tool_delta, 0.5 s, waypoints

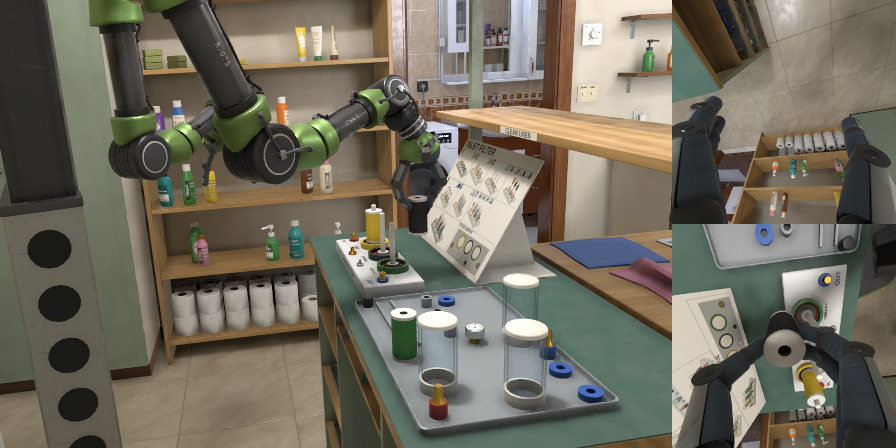R 163 298 1259, -4 100 0, -99 -4 -14, 32, tips 0 -26 145, 12 23 147, -12 24 146. L -311 294 1623, 10 98 16, -98 7 21, 126, tips 0 75 145, 12 -74 147, -12 -74 147. Base. Camera 1345, -1 26 97, 100 5 0

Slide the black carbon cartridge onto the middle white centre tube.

R395559464499500500486t500514496i500488497m500489497 L500500500
